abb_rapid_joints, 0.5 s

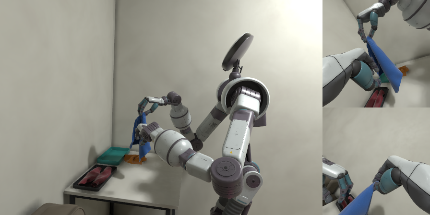R joints 37 13 -26 134 16 -75 15, 609 34 452, 54 30 -79, 69 38 62, 0, tips 20 49 152, 28 65 155, 6 64 154. L joints 28 56 -27 122 86 -33 -28, 584 135 304, 32 -48 -82, -45 68 -58, 25, tips 21 -35 153, 30 -81 155, 6 -81 154. Torso joints 553. Base. Camera 266 1400 704, 16 -98 -14, -98 -17 6
T_ROB_R: MoveAbsJ [36.9,12.8,-25.6,134.5,15.6,-75.3,15.1], vmax, fine, tool0;
T_ROB_R: g_MoveTo 0.0;
T_ROB_R: Set_thumb [19.8,49.2,152.5];
T_ROB_R: Set_index [27.5,65.0,154.6];
T_ROB_R: Set_middle [5.7,64.2,154.2];
T_ROB_L: MoveAbsJ [27.7,55.7,-26.6,121.5,85.9,-33.3,-27.6], vmax, fine, tool0;
T_ROB_L: g_MoveTo 25.2;
T_ROB_L: Set_thumb [20.7,-35.2,153.2];
T_ROB_L: Set_index [29.7,-80.8,154.8];
T_ROB_L: Set_middle [5.8,-80.9,154.4];
Set_torso [553.4];
Set_base [0.0,0.0,0.0];

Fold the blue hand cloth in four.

T_ROB_R: Set_thumb [24.3,69.8,144.3];
T_ROB_R: Set_index [28.6,49.0,148.1];
T_ROB_R: Set_middle [6.2,57.2,151.0];
T_ROB_L: g_MoveTo 25.0;
T_ROB_L: Set_thumb [20.9,-35.2,153.2];
T_ROB_L: Set_index [29.7,-80.4,154.8];
T_ROB_L: Set_middle [5.8,-80.5,154.3];
Set_base [0.0,0.1,0.0];
